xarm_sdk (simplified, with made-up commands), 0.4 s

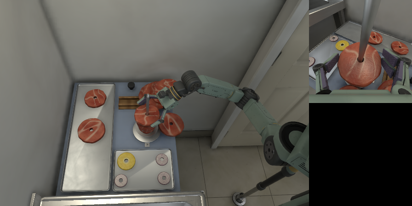R 743 184 160, 34 75 -57, 93 -35 8, 109. Base. Camera 388 591 1089, 33 -43 -84, -75 -66 4
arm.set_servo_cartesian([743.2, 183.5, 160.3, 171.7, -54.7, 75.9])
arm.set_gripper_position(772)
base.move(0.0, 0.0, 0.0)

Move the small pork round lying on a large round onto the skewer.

arm.set_servo_cartesian([741.9, 183.7, 142.2, 171.7, -54.7, 75.9])
arm.set_gripper_position(850)
base.move(-0.1, -0.2, 0.0)
